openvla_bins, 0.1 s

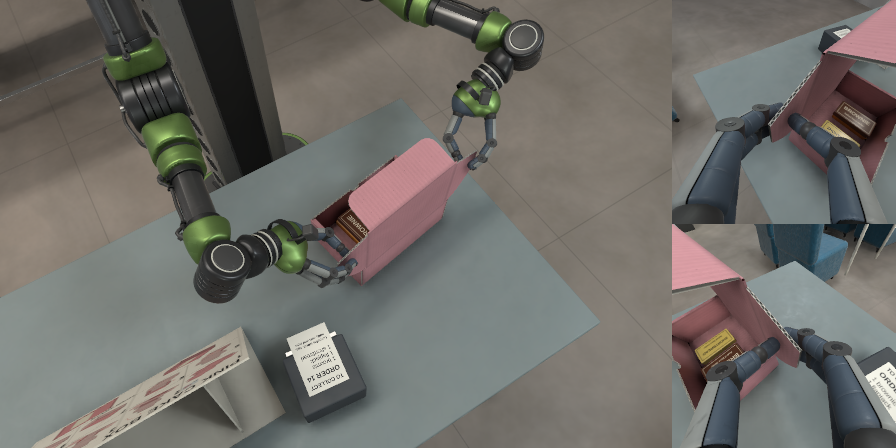R 17 66 908, 84 25 47, 1 87 -49, 5, tips 0 -13 145, 12 5 146, -12 13 146. L 257 -123 1000, -11 99 11, -98 -12 12, 6, tips 0 13 146, 12 -6 147, -12 -14 147. Base. Camera 1004, -4 -48 -87

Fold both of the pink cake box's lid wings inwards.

128 128 128 128 128 128 0 128 133 125 128 124 125 128 124 125 128 128 128 128 128 128 0 128 121 123 128 134 125 128 134 125 128 128 128
